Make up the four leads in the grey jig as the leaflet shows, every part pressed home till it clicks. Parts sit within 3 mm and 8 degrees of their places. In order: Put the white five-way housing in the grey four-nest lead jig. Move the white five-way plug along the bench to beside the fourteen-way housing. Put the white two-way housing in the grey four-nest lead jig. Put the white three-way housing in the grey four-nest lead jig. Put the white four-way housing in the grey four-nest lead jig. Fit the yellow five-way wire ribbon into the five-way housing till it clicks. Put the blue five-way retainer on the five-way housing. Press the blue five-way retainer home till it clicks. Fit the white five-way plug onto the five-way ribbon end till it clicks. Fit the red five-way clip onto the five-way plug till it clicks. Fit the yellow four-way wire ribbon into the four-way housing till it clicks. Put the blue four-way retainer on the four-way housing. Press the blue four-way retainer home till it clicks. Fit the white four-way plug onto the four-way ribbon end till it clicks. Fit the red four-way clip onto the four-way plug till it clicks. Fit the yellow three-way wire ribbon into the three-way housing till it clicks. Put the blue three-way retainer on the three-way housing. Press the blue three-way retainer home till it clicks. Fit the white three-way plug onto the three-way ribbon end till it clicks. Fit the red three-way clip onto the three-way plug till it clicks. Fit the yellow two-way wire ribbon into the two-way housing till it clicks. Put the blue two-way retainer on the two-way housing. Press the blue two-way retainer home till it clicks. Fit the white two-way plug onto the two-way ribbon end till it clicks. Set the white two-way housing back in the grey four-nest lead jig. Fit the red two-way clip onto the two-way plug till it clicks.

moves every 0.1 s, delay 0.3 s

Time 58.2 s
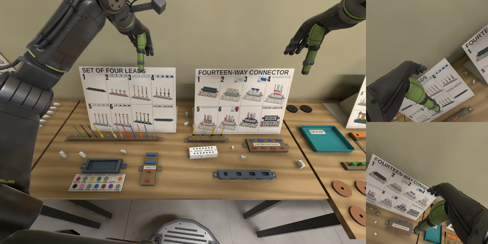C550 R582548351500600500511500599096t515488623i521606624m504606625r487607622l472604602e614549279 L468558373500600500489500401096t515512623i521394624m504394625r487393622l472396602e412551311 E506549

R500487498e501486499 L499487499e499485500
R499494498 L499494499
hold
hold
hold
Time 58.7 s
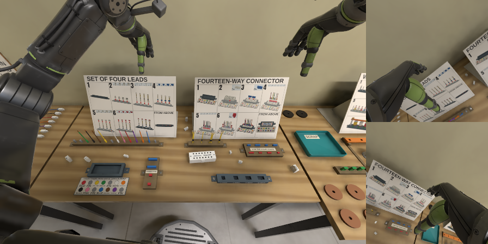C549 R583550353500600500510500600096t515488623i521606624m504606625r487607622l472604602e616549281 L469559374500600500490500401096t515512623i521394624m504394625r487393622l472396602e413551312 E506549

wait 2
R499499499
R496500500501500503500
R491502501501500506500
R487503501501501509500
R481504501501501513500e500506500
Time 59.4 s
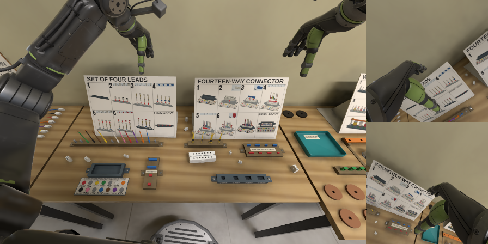C548 R583550352500600500511500599096t515488623i521606624m504606625r487607622l472604602e616549280 L470560374500600500489500401096t515512623i521394624m504394625r487393622l472396602e413551313 E506549

R477506501501501517500e502508497
R473506501501502520500e503509496
R469505500500503524500e502511497
R466503498498504527500e502516496
R464499496496504531500e502514496
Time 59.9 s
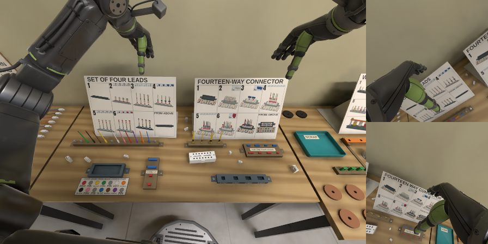C548 R574553354480598502512500599096t515488623i521606624m504606625r487607622l472604602e616553279 L470560374500600500489500401096t515512623i521394624m504394625r487393622l472396602e412551313 E506549

R463497493494505535500e503517493
R464493491491506539500e503519492
R466487490487506541500e502517493
R470483489483506544500e502519492
R475479488479507546500e502520490
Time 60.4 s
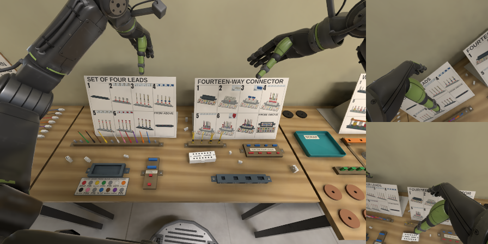C548 R554554353432574501516513598096t515488623i521606624m504606625r487607622l472604602e618561276 L470560374500600500489500401096t515512623i521394624m504394625r487393622l472396602e412551313 E506549

R483476489474507548500e503519488
R491473490471506550500e503518487
R500472493468504551500e503518486
R508472495465502553500
R517475498462501554500
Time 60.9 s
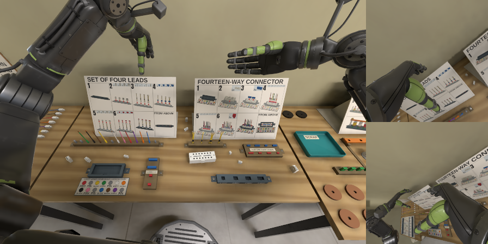C548 R538541347400498500499554584096t515488623i521606624m504606625r487607622l472604602e620571270 L470560374500600500489500401096t515512623i521394624m504394625r487393622l472396602e412551313 E506549

R524480501460499555500
R530486504459497555500
R534495506459496555500
R535506508459495556500
R534516508459495556500
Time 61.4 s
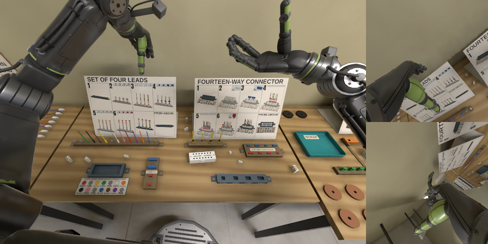C548 R548524348454421541427560533096t515488623i521606624m504606625r487607622l472604602e622581259 L470560374500600500489500401096t515512623i521394624m504394625r487393622l472396602e412551313 E506549

R532526507461495554500
R528534505462496553500
R523540502463497552500e501507484
R518544498465499550500e502504484
R513547493467500547500e501504485
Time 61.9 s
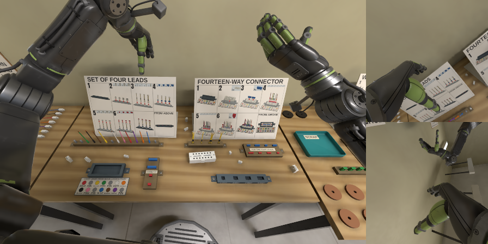C548 R567531354513455588401484507096t515488623i521606624m504606625r487607622l472604602e623585251 L470560375500600500489500401096t515512623i521394624m504394625r487393622l472396602e412551313 E506549

R508547489469502543500e502504485
R504546486470504540500e502502487
R501544483472506537500e501501489
R499540481474507533500
R498537480476507529500
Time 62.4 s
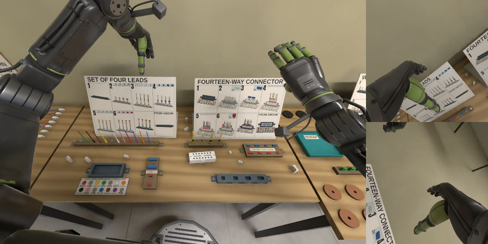C548 R577559353516535592449423538096t515488623i521606624m504606625r487607622l472604602e624588242 L470560375500600500489500401096t515512623i521394624m504394625r487393622l472396602e412551313 E506549

R497532480478507524500e502499492
R496528480481507520500e503496493
R496523481483506517500
R497518483486506514500
R497514486489505510500
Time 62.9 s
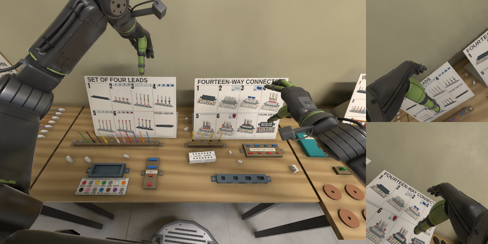C548 R575585341488578562506438579096t515488623i521606624m504606625r487607622l472604602e625588235 L470560375500600500489500401096t515512623i521394624m504394625r487393622l472396602e412551313 E506549

R497510490492503507500
R498505493495502504500
R499501496
hold
hold
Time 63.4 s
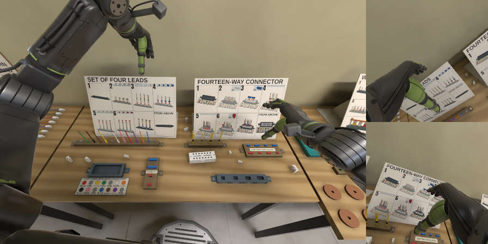C548 R573594334475585547524459588096t515488623i521606624m504606625r487607622l472604602e625589232 L470560375500600500489500401096t515512623i521394624m504394625r487393622l472396602e412551313 E506549

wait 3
R499498499
hold
R499498498
hold
hold
R499499499
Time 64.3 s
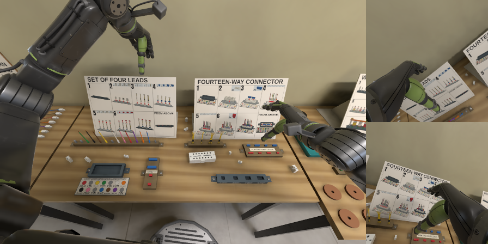C548 R573594333474585545525460588096t515488623i521606624m504606625r487607622l472604602e625589232 L470560375500600500489500401096t515512623i521394624m504394625r487393622l472396602e412551313 E506549

Ri499500500m500490500r500497501
Ri497500500m500466493r500476499l501488505
Ri495500500m501445471r501442481l505457504
Ri495500500m502452457r502441455l507438480
Rm502475462r503464451l505451456
Rm501493481l503479459
Rm500498493
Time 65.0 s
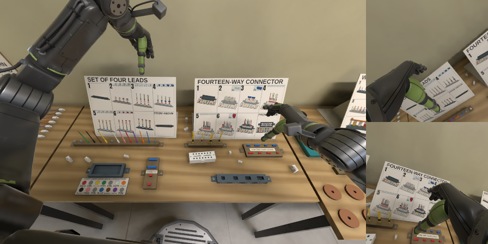C548 R573594333474585545525460588078t515488623i517605624m505558607r488561612l475573609e625589232 L470560375500600500489500401096t515512623i521394624m504394625r487393622l472396602e412551313 E506549

Rm500499495l500502493
Rm500500496r500500498
Rr500500498l500501497
Rr500500496
hold
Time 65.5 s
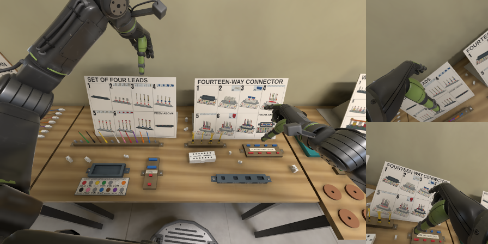C548 R573594333474585545525460588072t515488623i515605624m506543577r490540570l479538563e625589232 L470560375500600500489500401096t515512623i521394624m504394625r487393622l472396602e412551313 E506549

hold
R501500499t500501501i500498501
R508507497497498499500t500512502i500483502
R517515494495496497500t500512501
R527522490493495496500t500513501i500488500
